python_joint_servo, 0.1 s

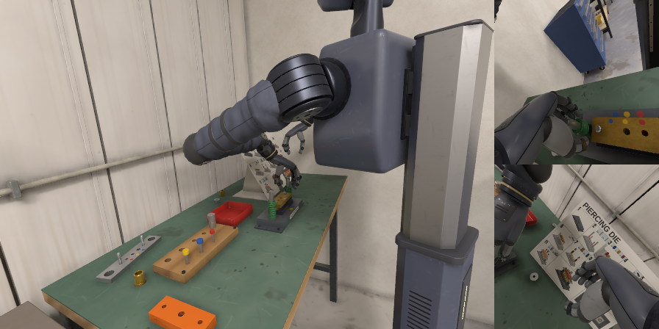R joints 78 71 -83 116 81 -51 6, 500 -252 1013, 0 -1 -100, 77 64 0, 39, tips 15 20 124, 21 74 125, 4 74 126, -12 75 122, -28 76 109. L joints 67 17 -86 94 -82 65 124, 385 -72 908, 0 -1 -100, 58 82 -1, 40, tips 15 -19 125, 21 -74 125, 4 -74 126, -13 -74 121, -27 -76 110. Torso joints 743. Base. Camera -240 598 1206, 78 -59 -21, -62 -78 -8
right.servo_j([1.369, 1.241, -1.448, 2.018, 1.414, -0.897, 0.103])
right.gripper.move(0.039)
right.move_thumb(0.015, 0.020, 0.124)
right.move_index(0.021, 0.074, 0.125)
right.move_middle(0.004, 0.074, 0.126)
right.move_ring(-0.012, 0.075, 0.122)
right.move_little(-0.028, 0.076, 0.109)
left.servo_j([1.172, 0.295, -1.509, 1.634, -1.425, 1.133, 2.157])
left.gripper.move(0.040)
left.move_thumb(0.015, -0.019, 0.125)
left.move_index(0.021, -0.074, 0.125)
left.move_middle(0.004, -0.074, 0.126)
left.move_ring(-0.013, -0.074, 0.121)
left.move_little(-0.027, -0.076, 0.110)
torso.move(0.743)
base.move(0.000, 0.000, 0.000)

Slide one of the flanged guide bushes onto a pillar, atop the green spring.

right.servo_j([1.369, 1.242, -1.449, 2.019, 1.413, -0.896, 0.104])
right.move_ring(-0.012, 0.074, 0.122)
right.move_little(-0.028, 0.077, 0.109)
left.servo_j([1.224, 0.307, -1.481, 1.683, -1.405, 1.157, 2.231])
left.gripper.move(0.038)
left.move_thumb(0.015, -0.020, 0.125)
left.move_index(0.021, -0.073, 0.125)
left.move_middle(0.004, -0.073, 0.126)
